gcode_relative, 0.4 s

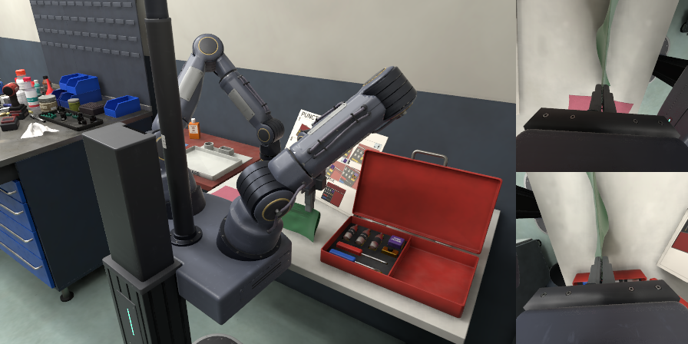R 346 -140 109, 0 0 -100, 100 9 0, 2. L 333 4 108, 0 0 -100, -100 -10 0, 2. Base. Camera -520 -688 741, 67 59 -45, 65 -76 -2

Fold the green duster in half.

T1 G91 G1 X47.2 Y4.3 Z-36.8 A0.0 B0.0 C0.0 S0.0
T2 G91 G1 X47.1 Y4.6 Z-35.7 A0.0 B0.0 C0.0 S0.1
